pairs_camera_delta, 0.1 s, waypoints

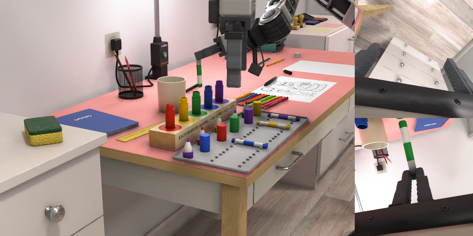R 62 -161 1375, -79 25 56, -50 26 -82, 10. L 96 -76 872, 1 95 30, -19 30 -94, 110. Base. Camera 1212, -1 -95 -30

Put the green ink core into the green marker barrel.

R: position x=-4 y=+2 z=+5 rotation rx=+1.7 ry=-0.9 rz=+2.7 grip=-3 | L: position x=+0 y=+0 z=-1 | base forward=+0 left=+0 turn_left=+0.0
